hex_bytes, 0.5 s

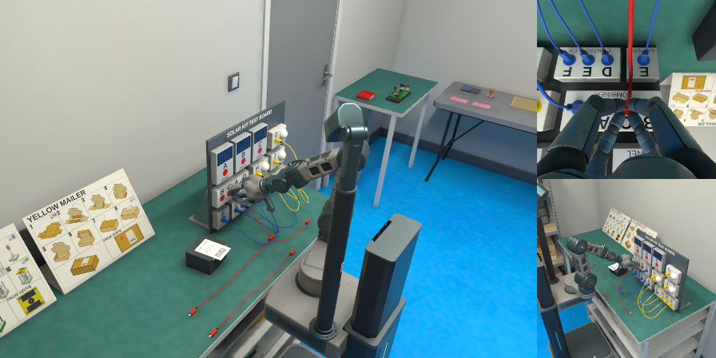R -83 1022 1497, -67 57 47, -73 -58 -35, 11, tips 0 -15 158, 15 0 161, 0 16 158, -16 0 158. Base. Camera 1214, 2 53 85, 100 -4 0

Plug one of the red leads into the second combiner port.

7CC83A860800800800F018007E680A800800800800800800800800800800800800
